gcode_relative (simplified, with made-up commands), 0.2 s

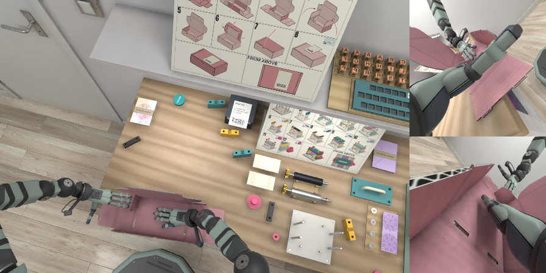R 413 -42 757, -1 11 -99, -17 98 11, 27, tips 47 87 63, 22 122 79, 4 132 80, -15 124 80. L 388 226 787, 5 -20 -98, -20 96 -20, 81, tips 103 -3 28, 24 -120 82, 2 -128 86, -15 -121 82. Base. Camera 363 -197 1980, 33 14 -94, 35 -94 -1

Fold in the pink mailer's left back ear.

T1 G91 G1 X0.0 Y0.0 Z0.0 A0.0 B0.0 C0.0 S11.9
T1 M100 (index) 0.1 -2.1 2.4
T1 M100 (middle) 0.0 -0.6 1.0
T2 G91 G1 X-0.4 Y-22.6 Z-0.3 A-0.5 B-0.1 C-0.2 S80.6
T2 M100 (index) -2.6 -0.1 -1.5
